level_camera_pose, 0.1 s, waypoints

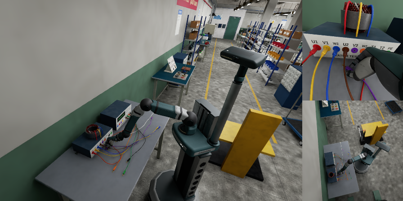R -303 1094 957, -35 84 -40, -73 2 68, 3, tips 16 34 124, 16 60 125, 7 44 67. Base. Camera 1108, 4 51 86, 100 -8 0
R424773489465584460427502568003t500500500i500500500m500500500 B500500500

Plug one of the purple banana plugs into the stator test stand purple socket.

R425774490464584459427502569001t500502500i500497499m500500502
